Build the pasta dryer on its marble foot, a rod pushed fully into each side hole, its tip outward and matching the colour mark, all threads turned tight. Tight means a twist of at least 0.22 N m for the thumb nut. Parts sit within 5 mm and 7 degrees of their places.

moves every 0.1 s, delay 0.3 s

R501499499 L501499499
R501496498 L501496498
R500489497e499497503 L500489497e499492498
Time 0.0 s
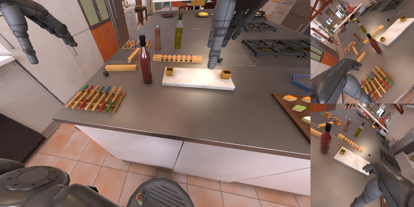C548 R532528314500600500535500594096t515488623i521606624m504606625r487607622l472604602e591499253 L427525325500600500465500406096t515512623i521394624m504394625r487393622l472396602e372521258 E521540

R500480497501500500500e498492504 L500479497501500500500e498482496
R500473497e497486503 L500472497e499473495
R500472498e496483501 L501472498e500470495
R501475499e496482500 L501475499e500472495
R501479500e497482499 L501478500e499475496
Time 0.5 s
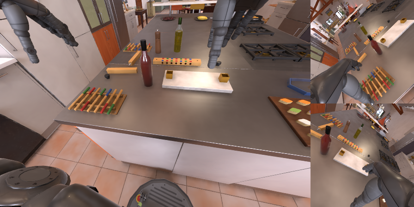C547 R533527315500600500535500594096t515488623i521606624m504606625r487607622l472604602e592502255 L428525327500600501465501406096t515512623i521394624m504394625r487393622l472396602e373522260 E521540

R502479501e497482499 L501479501e499475496
R502479501e497482499 L502479501e499475497
R502479500e497483500 L502479501e499475497
R501481500e498483500 L502480501e499476498
R501487501e499486501 L502486501e497481500
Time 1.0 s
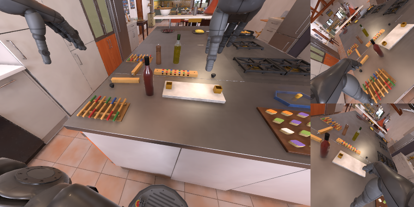C544 R536528322500600500535500594096t515488623i521606624m504606625r487607622l472604602e593506261 L430526334500600501465501406096t515512623i521394624m504394625r487393622l472396602e375521264 E521540

R502495502499500500500 L502494501499500500500e498490501
Le499498502
hold
hold
hold
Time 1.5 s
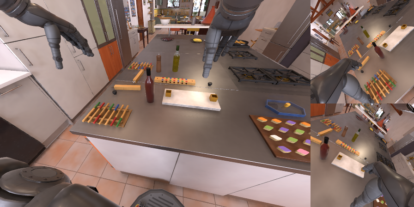C543 R538532327500600499535501594096t515488623i521606624m504606625r487607622l472604602e594510266 L432530339500600499465500406096t515512623i521394624m504394625r487393622l472396602e376521268 E521540

hold
hold
L500500499500501500500
L499503500499502499500
L497507500498504498500e496510501
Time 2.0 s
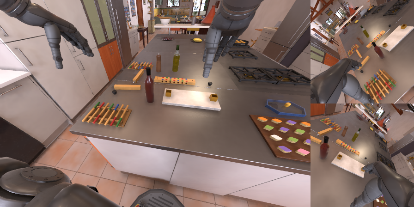C543 R538532326500600499535500594096t515488623i521606624m504606625r487607622l472604602e594509266 L432530339500600500465500406096t515512623i521394624m504394625r487393622l472396602e376521268 E521540

L496511499497505497500e495512500
L497515499496507496500e494516501
L498518499495510494500e494520505
L500521500495512493500e493525506
L503523500495515492500e494527508
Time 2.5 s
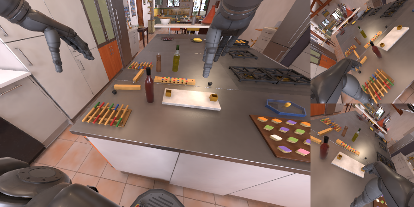C543 R537532326500600499535500594096t515488623i521606624m504606625r487607622l472604602e594509265 L431534338503600496459498409096t515512623i521394624m504394625r487393622l472396602e375524268 E521540

L507526500495517492500e495529510
L511527500496519491500e497531514
L517527499497521489500
L523526499498524488500
L530525499498526488500
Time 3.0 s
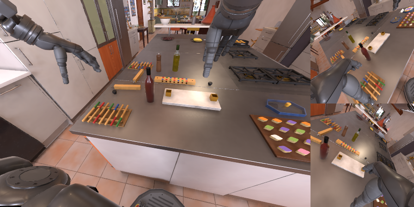C543 R538532326500600499535500594096t515488623i521606624m504606625r487607622l472604602e594509265 L432546338514598486438498422096t515512623i521394624m504394625r487393622l472396602e372536271 E521540

L536523499499527487500
Re499501501 L541520499500527487500e514529533
L544516501502525487500e517521533
L550511503502523488500e522515537
L554510506501519490500e527511540
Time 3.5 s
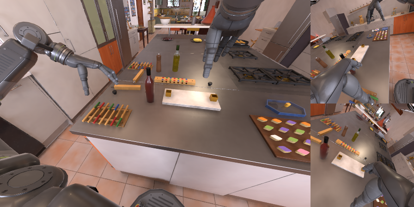C543 R538532326500600500535500594096t515488623i521606624m504606625r487607622l472604602e594509265 L446559337526593474411512455096t515512623i521394624m504394625r487393622l472396602e374552283 E521540

L555506510501514494500e530504539
L556503512502509498500e533497538
L557500514502505501500e535490536
L555499515503502504500e536483533
L553497514505500506500e537476530
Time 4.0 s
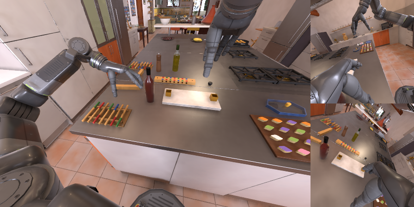C543 R538532326500600499535500594096t515488623i521606624m504606625r487607622l472604602e594509265 L472564340531589466405528488096t515512623i521394624m504394625r487393622l472396602e386560301 E521540

L550495514506499508500e534471523
L545494512507497508500e532468518
L540493512509497509500e531467514
R500499498 L534493511510496509500e529467509
L529492511510496508500e527468506
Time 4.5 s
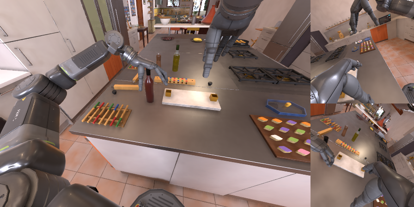C543 R537532326500600499535501594096t515488623i521606624m504606625r487607622l472604602e594509265 L498564348521593471402519492096t515512623i521394624m504394625r487393622l472396602e404550318 E521540

L524492511510496508500e525470503
L520489510510496507500e523471501
L516490509510496506500e518474498
L512492507508497505500e514479497
L508493506507498504500e511483497
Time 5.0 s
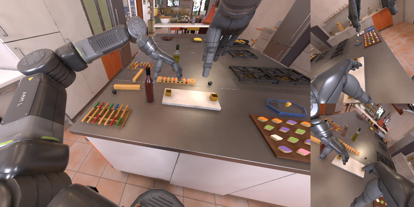C543 R537532326500600499535501594096t515488623i521606624m504606625r487607622l472604602e593509265 L512560356507599487401506488096t515512623i521394624m504394625r487393622l472396602e419534323 E521540

L506494504505498503500e508489498
L503496502e505494499
hold
L500499499501500500500
hold
